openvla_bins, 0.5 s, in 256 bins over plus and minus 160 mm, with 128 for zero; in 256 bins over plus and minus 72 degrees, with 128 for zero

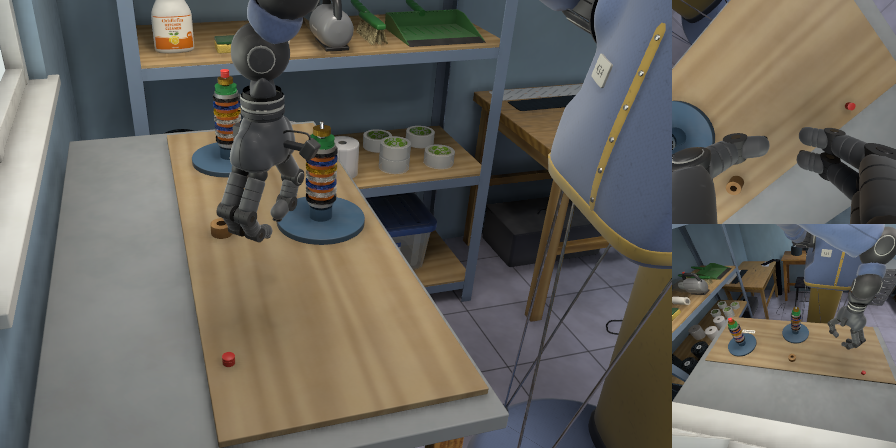R -103 2 1005, -2 86 51, -51 43 -75, 32, tips 0 -28 159, 15 26 160, -15 26 160. Base. Camera 668, 2 -86 -51

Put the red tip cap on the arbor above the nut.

102 207 78 128 114 119 54 128 128 128 128 128 128 128 128 128 128 128 128
